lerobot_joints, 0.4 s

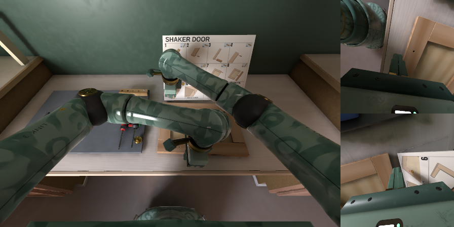R joints 78 0 -65 60 81 -108 -3, 629 -2 827, 23 0 -97, 97 -2 23, 0. L joints 83 -3 -93 103 117 -124 60, 334 -60 817, 0 14 -99, 100 0 0, 0. Torso joints 244. Base. Head 0 53. Camera 181 0 1270, 60 0 -80, 0 -100 0
{"right_j1.pos": 78.3, "right_j2.pos": -0.2, "right_j3.pos": -65.0, "right_j4.pos": 59.5, "right_j5.pos": 80.8, "right_j6.pos": -108.1, "right_j7.pos": -2.6, "right_grip.pos": 0, "left_j1.pos": 83.4, "left_j2.pos": -3.3, "left_j3.pos": -93.3, "left_j4.pos": 103.0, "left_j5.pos": 117.1, "left_j6.pos": -124.4, "left_j7.pos": 60.0, "left_grip.pos": 0, "t1.pos": 244.5, "forward.pos": 0.0, "left.pos": 0.0, "turn_left.pos": 0.0, "pan.pos": 0.0, "tilt.pos": 52.8}

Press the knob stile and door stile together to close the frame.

{"right_j1.pos": 75.4, "right_j2.pos": 9.2, "right_j3.pos": -63.6, "right_j4.pos": 70.5, "right_j5.pos": 85.5, "right_j6.pos": -112.6, "right_j7.pos": -1.8, "right_grip.pos": 0, "left_j1.pos": 83.2, "left_j2.pos": -2.9, "left_j3.pos": -93.2, "left_j4.pos": 103.5, "left_j5.pos": 116.8, "left_j6.pos": -124.2, "left_j7.pos": 59.9, "left_grip.pos": 5, "t1.pos": 244.4, "forward.pos": -0.1, "left.pos": 0.0, "turn_left.pos": 0.0, "pan.pos": -0.1, "tilt.pos": 52.8}
